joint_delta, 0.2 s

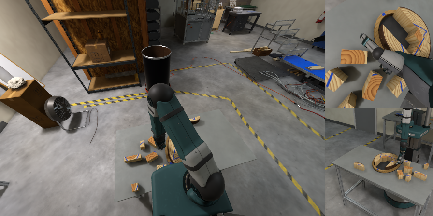R joints -27 51 131 -2 110, 348 178 102, -7 60 -80, 9 -79 -60, 0, tips 109 56 58, 22 52 77, 5 52 79. Torso joints 847. Base. Camera 17 164 976, 65 -8 -76, -12 -99 0

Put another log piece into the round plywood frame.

R446507458535769500t500500500i500501500m500501500 B500500500
